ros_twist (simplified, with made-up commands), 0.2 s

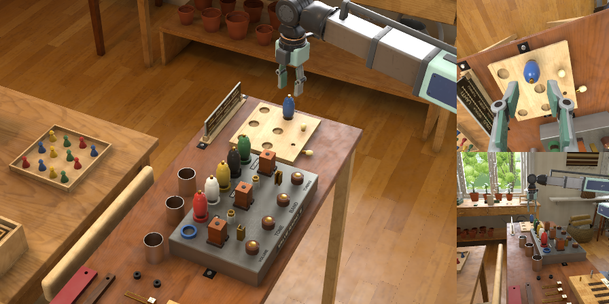R 705 -121 117, 0 0 -100, -97 26 0, 40. Base. Camera 132 1300 1204, 36 -67 -65, -89 -46 -1

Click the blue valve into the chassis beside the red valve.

twist: {linear: {x: 0.005, y: 0.000, z: -0.110}, angular: {x: 0.00, y: 0.00, z: 0.00}}
gripper: {position: 0.040}
cmd_vel: {linear: {x: 0.000, y: 0.000}, angular: {z: 0.00}}
